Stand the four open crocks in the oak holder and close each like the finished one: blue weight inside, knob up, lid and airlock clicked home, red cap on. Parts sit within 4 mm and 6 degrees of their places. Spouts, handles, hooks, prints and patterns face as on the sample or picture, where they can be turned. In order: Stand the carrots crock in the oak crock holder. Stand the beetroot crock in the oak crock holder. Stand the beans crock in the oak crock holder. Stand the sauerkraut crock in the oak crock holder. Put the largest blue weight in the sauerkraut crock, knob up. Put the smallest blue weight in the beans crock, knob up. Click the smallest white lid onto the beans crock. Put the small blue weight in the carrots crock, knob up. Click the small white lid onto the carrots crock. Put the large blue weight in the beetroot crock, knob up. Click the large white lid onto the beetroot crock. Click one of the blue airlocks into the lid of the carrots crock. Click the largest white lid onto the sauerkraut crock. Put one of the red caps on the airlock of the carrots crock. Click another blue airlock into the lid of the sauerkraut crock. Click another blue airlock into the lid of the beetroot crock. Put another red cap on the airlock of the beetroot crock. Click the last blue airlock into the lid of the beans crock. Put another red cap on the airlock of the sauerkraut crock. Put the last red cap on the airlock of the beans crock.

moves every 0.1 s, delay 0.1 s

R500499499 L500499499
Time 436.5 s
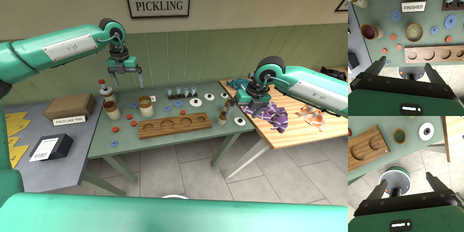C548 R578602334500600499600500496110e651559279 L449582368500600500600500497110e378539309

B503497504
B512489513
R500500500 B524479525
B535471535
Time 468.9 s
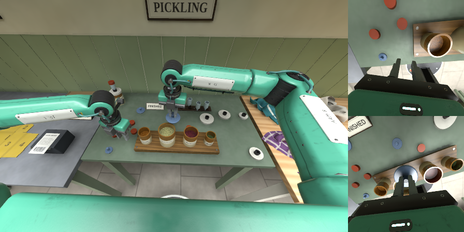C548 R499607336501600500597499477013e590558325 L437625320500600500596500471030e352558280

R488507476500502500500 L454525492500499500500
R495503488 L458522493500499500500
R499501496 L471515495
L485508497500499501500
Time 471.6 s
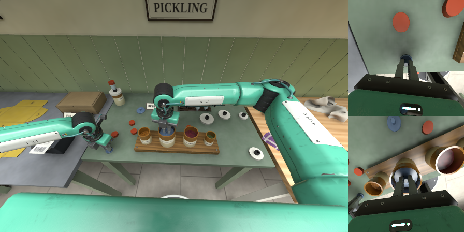C548 R494621327500600500597500474013e587565326 L416645317500600500597500474012e345563263

R501500499500500500509
hold
hold
R501496499 L501497499
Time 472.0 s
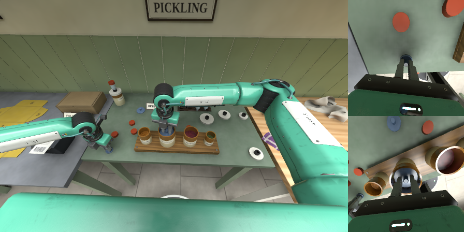C548 R494621327500600500597500474022e587565326 L416645317500600500597500474012e345563263

R501490499 L501492499
R504481500 L502481500
R509471502 L506467500
R521474507 L517462500e503490512
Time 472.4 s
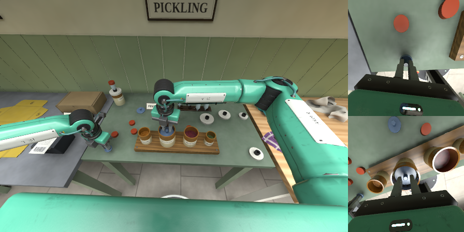C548 R496613328500600500597500474022e589561326 L417637317500600500597500474012e345561262

R536491513 L532467501
R548505518500501500520 L544474502
R552510519 L548477503
R552510519500500500500 L549477503
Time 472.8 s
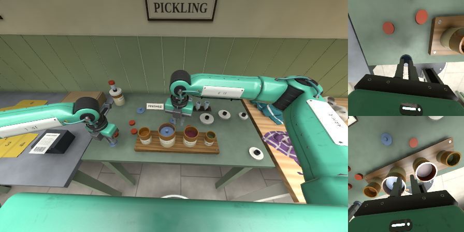C548 R514613335500600500596500473042e605561320 L433625318500600500597500474012e351558277

R550510518 L548478502e528489548
R551510519 L549479502e534487549
R552510519e537501477 L549480502e535488546
R552510520 L550481502e541491545
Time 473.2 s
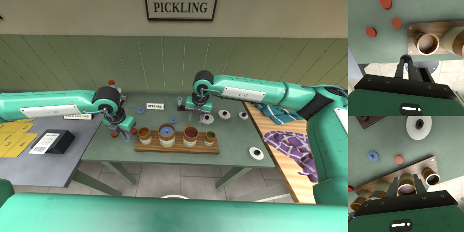C548 R535618343500600500596500474042e622562310 L454615319500600500597500474012e364553298

R551510519 L551483503e544491543
R551510519 L551487503e545491539
R551510519 L552489503e548491536
R551510519 L552491502
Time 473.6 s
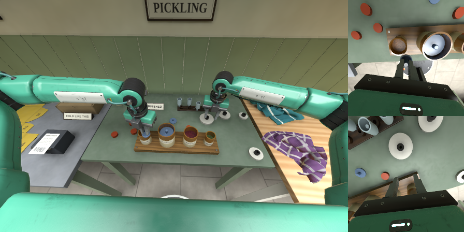C548 R557623352500600500596500474042e634563300 L476610321500600500597500474012e384548315

R550509519 L552494502
R551510519 L552498503
R550510519 L552500503
R550510519 L551501503e552500518
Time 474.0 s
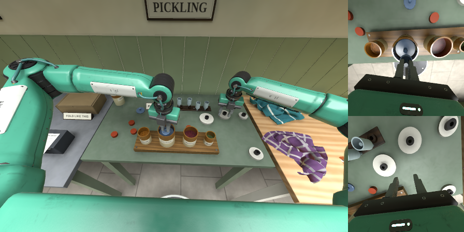C548 R580628361500600500596500474042e642565291 L499608322500600500597500474012e407548327

R550509519 L551501503e552498514
R550509520 L552502503
R549510520 L551505502
R548510519e501501498 L551506503
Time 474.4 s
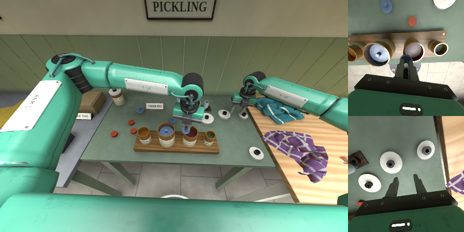C548 R602632369500600500596500474042e644566287 L522609324499600500597500474012e430547332

R547512518e499502500 L550507503
R538511514e497502504 L548510502
R523508508e497505503 L544516502
R509503504e497505503 L533515502
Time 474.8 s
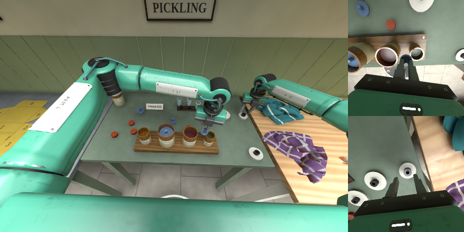C548 R618638376500600500596500474042e644568287 L543615325499600500597500474012e451551332

Re498500502 L518509501
R498499499 L506505500
L500501500
R499498499
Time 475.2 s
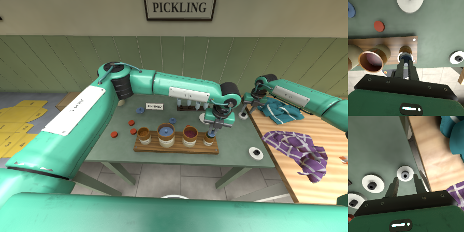C548 R619638376500600500596500474042e644567287 L548618325500600500597500474012e456553331

hold
hold
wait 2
R497498499 L497499499
hold
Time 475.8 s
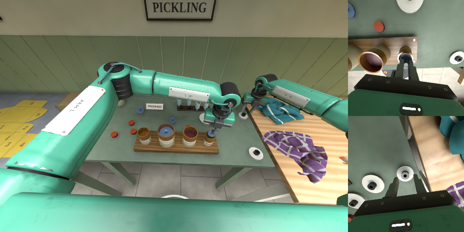C548 R618638376500600500596500474042e644567287 L548618326500600500597500474012e455553331

R497498500
hold
hold
R500509498 L498501499
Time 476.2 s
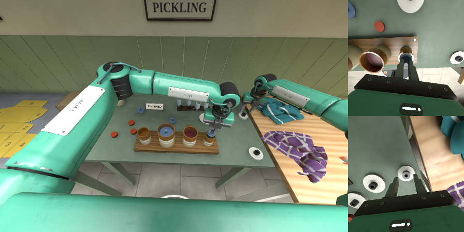C548 R618638376500600500596500474042e644567288 L548618326500600500597500474012e455553331

R499518498 L498505498
R499519499 L498511499
R499513500500500500476 L499516499
R500506499 L499518499
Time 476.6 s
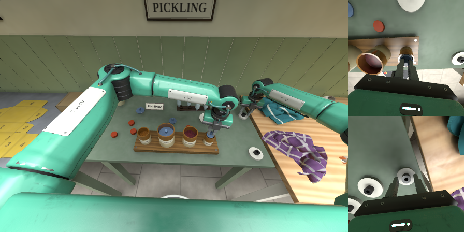C548 R618645376500600500596500474040e643570288 L547623326500600500597500474012e455556331

R499502498 L499516498
L499511499
L499506499
R499500499500500500493
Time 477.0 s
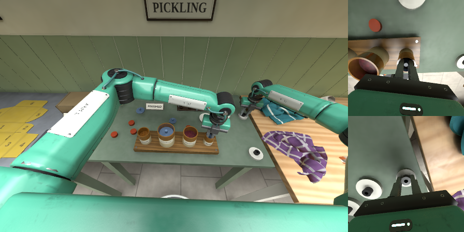C548 R618646376500600500596500474024e643571288 L547629326500600500597500474012e456559332

L499500499
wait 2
L499500499500500500510
L499500499500500500503
R499497499 L499496499
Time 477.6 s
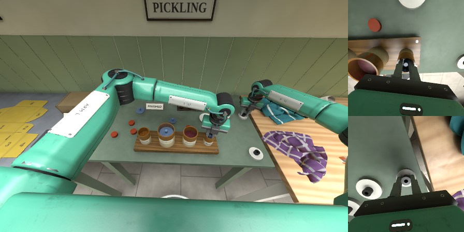C548 R618646376500600500596500474024e643571288 L547629326500600500597500474016e456559332

R499493499 L499491499
R498481498 L496481502
R496466496 L489470508
R487461490 L478470517
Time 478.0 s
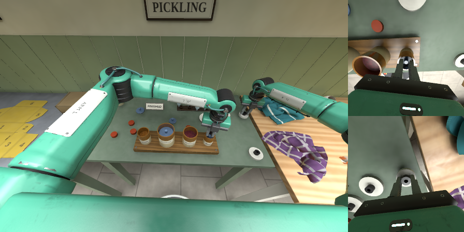C548 R617638375500600500596500474024e644568287 L545621327500600500597500474015e453555332

R474468481 L467482526
R466475475 L460496534500500500515
R462479472 L458507536
R460480471 L460515534
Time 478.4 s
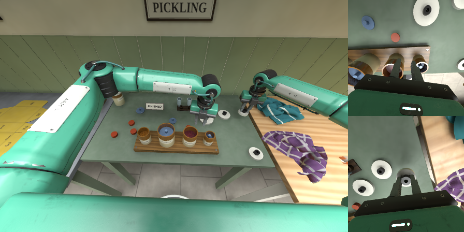C548 R605627366500600500596500474024e647564283 L530618341500600500597500474030e438554333

R460480470 L461520533
R461480470 L462523532
R460481470 L461525532
R459484471e496492507 L462523532
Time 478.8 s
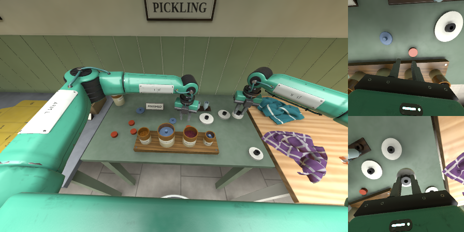C548 R588619354500600500596500474024e648562283 L514628356500600500597500474030e425559332

R458489470e494494508 L462523531e478512496
R458493469 L468519526
R458497468 L481511516
R457500467 L491506506
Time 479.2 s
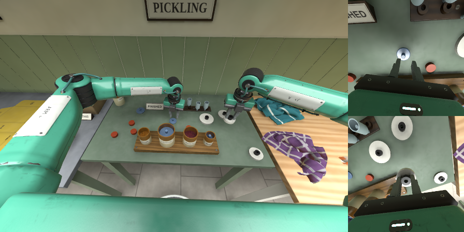C548 R570616341500600500596500474024e646561286 L501637367500600500597500474030e417563330

R458499468
R459502470 L499499499
R461506472
R469508478
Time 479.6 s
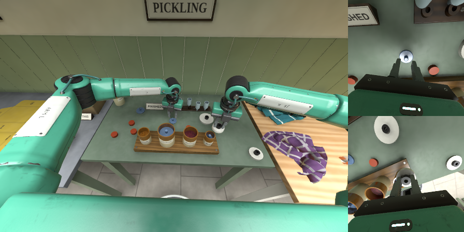C548 R553617328500600500596500474024e639562295 L500637367500600500597500474030e417563330

R482506486
R492503493e495500505
hold
hold
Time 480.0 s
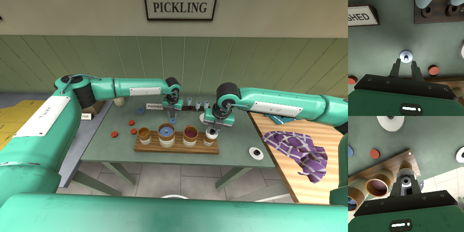C548 R548619325500600500596500474024e636563297 L500637367500600500597500474030e417563330

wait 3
R500500499
L500499499
hold
hold
